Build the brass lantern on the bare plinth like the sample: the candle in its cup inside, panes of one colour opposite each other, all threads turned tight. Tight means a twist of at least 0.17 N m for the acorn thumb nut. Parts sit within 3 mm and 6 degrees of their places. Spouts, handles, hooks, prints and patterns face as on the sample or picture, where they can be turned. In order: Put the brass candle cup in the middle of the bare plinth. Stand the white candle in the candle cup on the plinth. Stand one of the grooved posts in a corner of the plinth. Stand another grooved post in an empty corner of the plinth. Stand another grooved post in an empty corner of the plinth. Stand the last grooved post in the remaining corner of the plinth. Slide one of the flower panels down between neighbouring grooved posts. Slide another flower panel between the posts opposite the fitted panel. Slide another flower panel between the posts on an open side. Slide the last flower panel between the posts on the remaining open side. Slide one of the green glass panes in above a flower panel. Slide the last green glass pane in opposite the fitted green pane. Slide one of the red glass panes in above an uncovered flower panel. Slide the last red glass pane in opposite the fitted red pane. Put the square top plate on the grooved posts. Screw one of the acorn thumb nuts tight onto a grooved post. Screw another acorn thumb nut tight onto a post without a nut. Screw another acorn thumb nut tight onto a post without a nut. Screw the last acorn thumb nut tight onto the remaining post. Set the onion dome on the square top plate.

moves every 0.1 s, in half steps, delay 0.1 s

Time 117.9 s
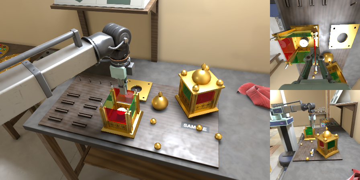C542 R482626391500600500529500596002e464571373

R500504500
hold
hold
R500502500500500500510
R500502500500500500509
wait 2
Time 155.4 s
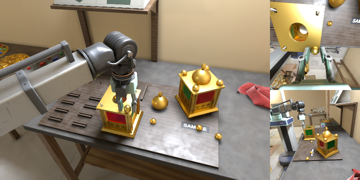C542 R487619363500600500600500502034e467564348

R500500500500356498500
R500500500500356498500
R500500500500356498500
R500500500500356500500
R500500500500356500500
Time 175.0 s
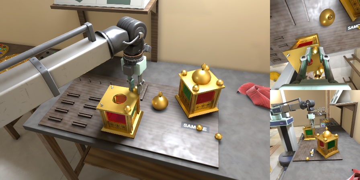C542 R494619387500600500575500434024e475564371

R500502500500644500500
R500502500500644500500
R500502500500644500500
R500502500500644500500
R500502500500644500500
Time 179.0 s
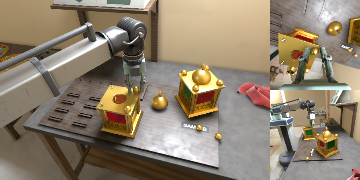C542 R494619387500600500595500530034e475564371

R500500500500356500500
R500500500500356500500
R500500500500356500500
R500500500500358500500
R500500500500358500500
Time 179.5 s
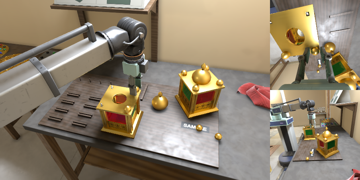C542 R494619387500600500522500598034e475564371

R500500500500372500479
R500500500500448500500
R500500500500538500500
R500500500500608500500
R500500500500636500500
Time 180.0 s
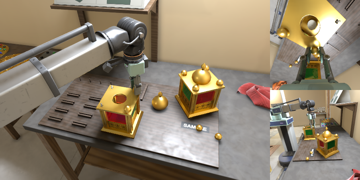C542 R494619387500600500479500598024e475564371

R500500500500642500500
R500500500500642500500
R500500500500644500500
R500500500500644500500
R500500500500644500500
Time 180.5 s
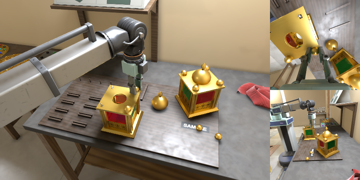C542 R494619387500600500573500568024e475564371

R500500500500644500500
R500500500500644500500
R500500500500644500500
R500500500500644500500
R500500500500644500500
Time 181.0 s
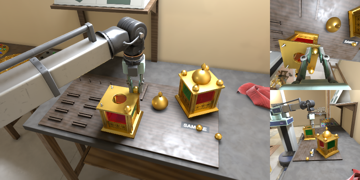C542 R494619387500600500598500480024e475564371

R500500500500644500500
R500500500500644500500
R500500500500644500500
R500500500500644500500
R500500500500642500500
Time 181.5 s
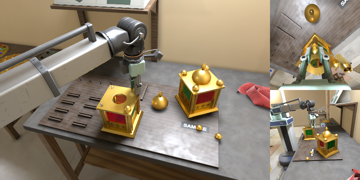C542 R494619387500600500522500402024e475564371

R500500500500642500500
R500500500500644500500
R500500500500644500500
R500500500500644500500
R500500500500644500500
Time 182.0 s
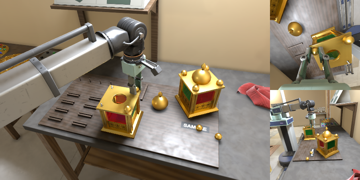C542 R494619387500600500427500432024e475564371

R500500500500644500500
R500500500500644500500
R500500500500644500500
R500500500500636500500
R500500500500596500500
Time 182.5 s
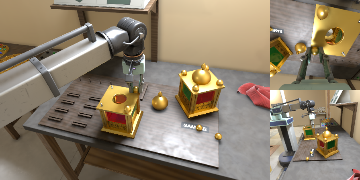C542 R494619387500600500404500529024e475564371

R500500500500552500500
hold
hold
hold
hold
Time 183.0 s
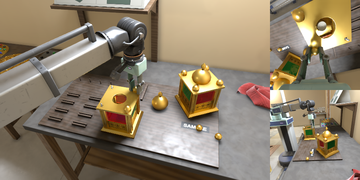C542 R494619387500600500419500558024e475564371

R500500500500454500510
R500500500500408500500
R500500500500370500500
R500500500500360500500
R500500500500356500500
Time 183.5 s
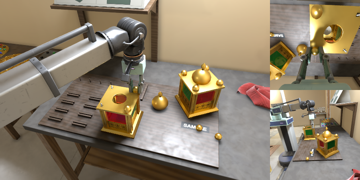C542 R494619387500600500401500511024e475564371

R500500500500356500500
R500500500500356500500
R500500500500356500500
R500500500500356500500
R500500500500356500500
